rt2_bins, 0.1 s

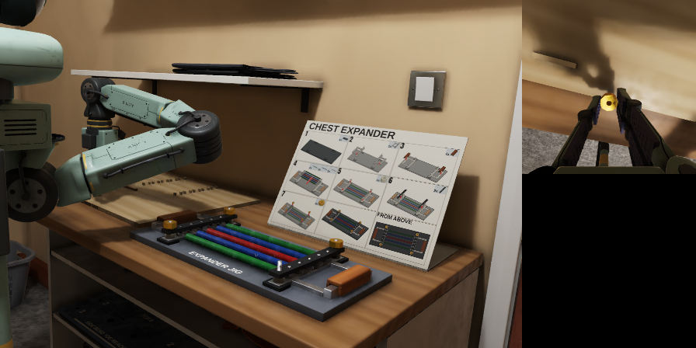R 497 202 69, 1 1 -100, 21 -98 -1, 25. Base. Camera -174 -944 354, 75 64 -19, 66 -75 5

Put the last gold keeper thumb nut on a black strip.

0 126 109 130 128 128 143 222 128 128 128
